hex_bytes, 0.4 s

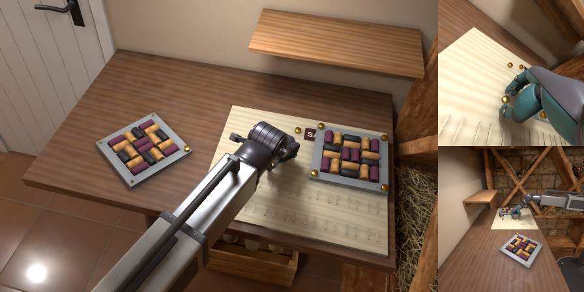R 143 832 669, -1 100 1, 51 0 86, 31, tips 15 25 122, 24 71 123, 6 70 122, -8 32 78, -18 32 70. Base. Camera 1725, 0 75 66, 100 0 0

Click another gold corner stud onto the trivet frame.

7FF801863800800800EC680184D8018017AF8028007AE801800800800800800800800800800
